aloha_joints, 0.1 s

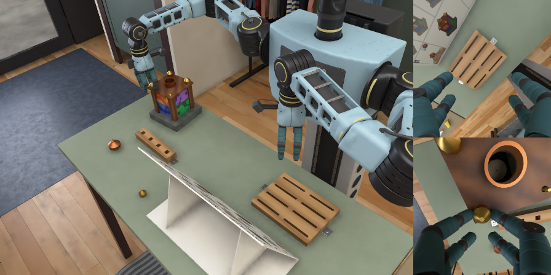R joints 77 113 -80 105 -86 86 94, 293 -572 165, 1 0 -100, 22 98 0, 22, tips 19 -19 131, 19 19 131, -19 17 131, -19 -17 131. L joints 98 29 -75 135 -71 98 -33, 252 51 251, 0 0 -100, -78 -63 0, 79, tips 19 48 131, 19 -48 131, -19 -48 131, -19 48 131. Torso joints 730. Base. Camera 802 453 895, -43 -60 -67, -75 65 -10
[1.710, 0.511, -1.312, 2.361, -1.247, 1.710, -0.577, 0.71, 0.019, 0.048, 0.131, 0.019, -0.048, 0.131, -0.019, -0.048, 0.131, -0.019, 0.048, 0.131, 1.345, 1.974, -1.398, 1.827, -1.493, 1.498, 1.648, 0.19, 0.019, -0.019, 0.131, 0.019, 0.019, 0.131, -0.019, 0.017, 0.131, -0.019, -0.017, 0.131, 0.730, 0.000, 0.000, 0.000]

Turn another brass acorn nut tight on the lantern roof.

[1.710, 0.510, -1.312, 2.361, -1.247, 1.710, -0.577, 0.71, 0.019, 0.048, 0.131, 0.019, -0.048, 0.131, -0.019, -0.049, 0.131, -0.019, 0.049, 0.131, 1.346, 1.974, -1.399, 1.828, -1.493, 1.498, 1.648, 0.20, 0.019, -0.020, 0.131, 0.019, 0.018, 0.131, -0.019, 0.012, 0.131, -0.019, -0.012, 0.131, 0.730, 0.000, 0.000, 0.000]
